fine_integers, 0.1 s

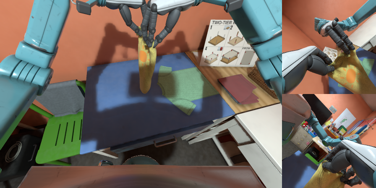R 455 -27 1156, -9 36 -93, -23 90 38, 0, tips 16 32 124, 21 46 124, 4 46 125. L 540 -3 1149, 10 -36 -93, -26 89 -38, 0, tips 16 -41 124, 22 -56 126, 4 -56 125. Base. Head 0 55. Camera 154 0 1315, 57 0 -82, 0 -100 0
45523,-2670,115641,3723,-30169,-5886,0,1597,3175,12395,2133,4602,12422,373,4612,12544,54033,-350,114888,-4219,30010,-5909,0,1646,-4103,12396,2231,-5650,12633,361,-5551,12464,0,0,0,-10,9586

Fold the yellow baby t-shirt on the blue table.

45569,-2772,115593,3719,-30169,-5883,0,1930,6538,10888,1761,2521,11267,557,3543,11869,54084,-447,114845,-4218,30010,-5911,12,2012,-7314,10697,1872,-3072,11332,448,-4565,11960,0,-3,1,-21,9584
